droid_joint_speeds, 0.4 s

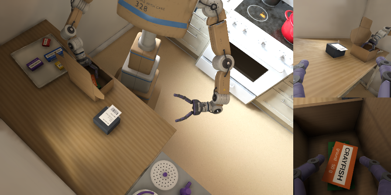R joints 7 33 -14 83 -55 -18 110, 402 -240 63, 40 54 -74, 80 -60 0, 67, tips 0 -42 146, 0 42 147. L joints 42 42 -71 29 -32 83 126, 440 316 185, 38 -92 -7, -88 -38 28, 126, tips 0 75 146, 0 -74 147. Torso joints 708. Base. Camera 1005 125 1286, -45 1 -89, -31 94 16

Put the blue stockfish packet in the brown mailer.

[-0.22, 0.26, 0.36, 0.82, -0.33, -0.20, 0.86, 0.46, 0.000, 0.000, 0.000, 0.000, 0.003, 0.000, 0.00, 0.00, 0.00, 0.01, 0.00, 0.00, 0.00, 0.00, 0.000, 0.000, 0.000, 0.000, 0.000, 0.000, 0.000, 0.000, 0.000, 0.000]
